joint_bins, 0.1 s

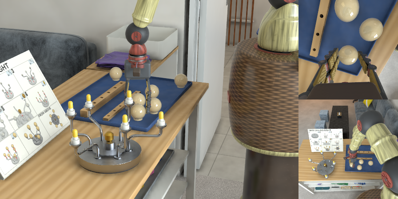R joints 1 26 46 90 0 18 85, 529 -8 913, 0 0 -100, -100 -6 0, 56. Torso joints 411. Base. Camera 436 1673 1602, 3 -93 -36, -100 -3 0

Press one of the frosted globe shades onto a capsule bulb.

127 121 126 132 128 134 127 87 128 128 128 128
